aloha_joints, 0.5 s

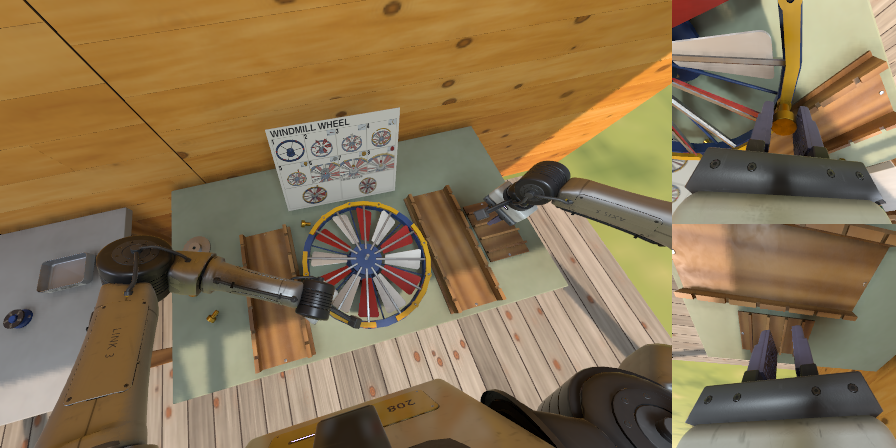R joints 58 88 -86 111 -102 64 -84, 356 -508 193, 0 1 -100, 95 32 0, 22. L joints 68 15 -118 122 52 -75 154, 254 19 109, 0 0 -100, -60 80 0, 27. Torso joints 483. Base. Head -15 69. Camera 214 -14 800, 35 -9 -93, -26 -97 0
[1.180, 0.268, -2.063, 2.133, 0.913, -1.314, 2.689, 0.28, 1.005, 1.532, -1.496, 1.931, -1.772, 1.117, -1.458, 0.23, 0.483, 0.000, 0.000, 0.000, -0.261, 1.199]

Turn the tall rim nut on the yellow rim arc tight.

[1.378, 0.130, -2.269, 2.132, 0.972, -1.100, 1.802, 0.00, 1.005, 1.534, -1.496, 1.933, -1.771, 1.118, -1.459, 0.23, 0.483, 0.000, 0.000, 0.000, -0.260, 1.198]
